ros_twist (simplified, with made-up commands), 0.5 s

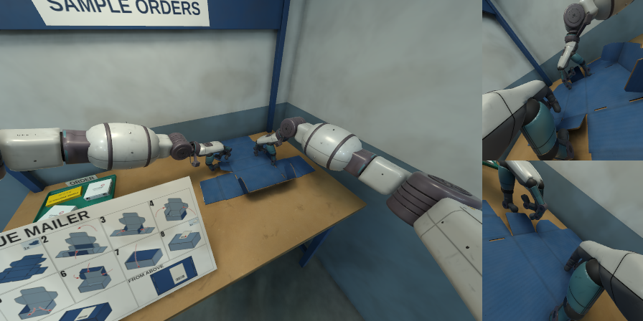R 905 -81 21, 1 0 -100, 66 75 1, 63, tips 17 -1 153, 19 111 155, 8 54 87. L 831 135 38, 22 -22 -95, -68 66 -31, 25, tips 24 -27 131, 25 -91 135, 9 -54 93. Base. Head 3 40. Camera 219 7 568, 77 4 -64, 5 -100 0

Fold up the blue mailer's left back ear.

right_twist: {linear: {x: 0.000, y: 0.000, z: 0.000}, angular: {x: 0.00, y: 0.00, z: 0.00}}
right_gripper: {position: 0.048}
right_thumb: {thumb_x: 0.000, thumb_y: 0.008, thumb_z: 0.000}
right_index: {index_x: 0.000, index_y: -0.008, index_z: 0.000}
right_middle: {middle_x: 0.000, middle_y: 0.000, middle_z: -0.006}
left_twist: {linear: {x: 0.033, y: -0.064, z: 0.050}, angular: {x: 0.17, y: 0.14, z: -0.22}}
left_gripper: {position: 0.024}
left_thumb: {thumb_x: -0.001, thumb_y: 0.005, thumb_z: 0.006}
left_index: {index_x: 0.000, index_y: 0.000, index_z: 0.000}
left_middle: {middle_x: 0.000, middle_y: 0.000, middle_z: 0.000}
cmd_vel: {linear: {x: 0.000, y: 0.000}, angular: {z: -0.002}}
head: {pan: 0.00, tilt: 0.00}
